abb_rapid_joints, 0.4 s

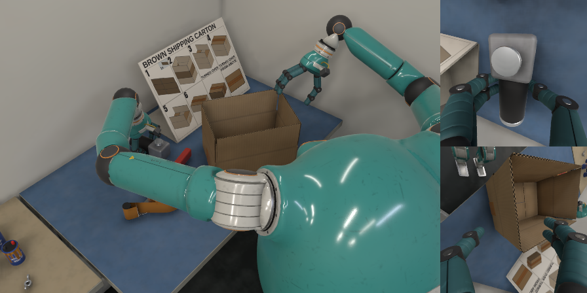R joints 68 45 -32 88 96 -95 -34, 493 -101 1029, -8 53 -85, 10 85 52, 100, tips 0 -59 145, 12 58 147, -12 58 147. L joints 63 59 -52 64 86 -72 -33, 589 362 851, 18 -19 -97, -66 71 -26, 42, tips 0 30 145, 12 -29 146, -12 -29 146. Torso joints 482. Base. Camera -433 412 1786, 70 -21 -69, -28 -96 0
T_ROB_R: MoveAbsJ [68.5,45.4,-32.0,88.1,96.3,-95.0,-33.8], vmax, fine, tool0;
T_ROB_R: g_MoveTo 100.1;
T_ROB_R: Set_thumb [0.0,-58.9,145.2];
T_ROB_R: Set_index [11.5,58.3,146.8];
T_ROB_R: Set_middle [-11.5,58.3,146.8];
T_ROB_L: MoveAbsJ [62.8,58.8,-52.4,64.1,86.0,-71.6,-33.1], vmax, fine, tool0;
T_ROB_L: g_MoveTo 42.1;
T_ROB_L: Set_thumb [0.0,30.0,145.1];
T_ROB_L: Set_index [11.5,-29.3,146.1];
T_ROB_L: Set_middle [-11.5,-29.1,146.1];
Set_torso [481.7];
Set_base [0.0,0.0,0.0];

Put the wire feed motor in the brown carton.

T_ROB_R: MoveAbsJ [68.2,45.6,-31.9,88.4,96.4,-94.9,-33.7], vmax, fine, tool0;
T_ROB_R: g_MoveTo 100.4;
T_ROB_R: Set_thumb [0.0,-59.1,145.1];
T_ROB_R: Set_index [11.5,57.7,146.6];
T_ROB_R: Set_middle [-11.5,57.7,146.5];
T_ROB_L: MoveAbsJ [64.8,62.4,-50.9,69.9,86.9,-75.8,-29.5], vmax, fine, tool0;
T_ROB_L: g_MoveTo 27.6;
T_ROB_L: Set_thumb [0.0,1.6,134.3];
T_ROB_L: Set_index [11.5,-8.3,140.3];
T_ROB_L: Set_middle [-11.5,-7.4,140.1];
Set_base [0.0,0.1,0.0];
